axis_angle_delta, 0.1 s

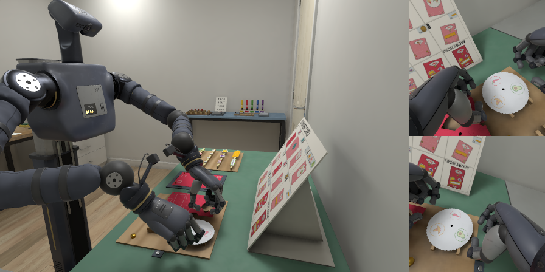R 591 -270 31, 8 34 -94, 99 -13 4, 18, tips 17 24 106, 17 70 107, 7 44 75, -10 40 66, -21 39 60. L 606 -154 31, 0 -34 -94, -99 12 -5, 17, tips 17 -24 106, 17 -69 108, 6 -43 74, -10 -40 66, -21 -39 60. Camera 798 -727 412, -31 92 -24, 95 31 -2

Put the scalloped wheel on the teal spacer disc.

right position: 0.0 0.0 -0.2; gripper: 1.7; thumb: 0.0 0.0 0.0; index: -0.1 0.0 0.0; middle: 0.0 0.0 0.0; ring: 0.0 0.0 0.0; little: 0.0 0.0 0.0
left position: 0.0 -0.1 -0.2; gripper: 1.7; thumb: 0.0 0.0 0.0; index: 0.0 0.0 0.0; middle: 0.0 0.1 0.0; ring: 0.0 0.0 0.0; little: 0.0 0.0 0.0
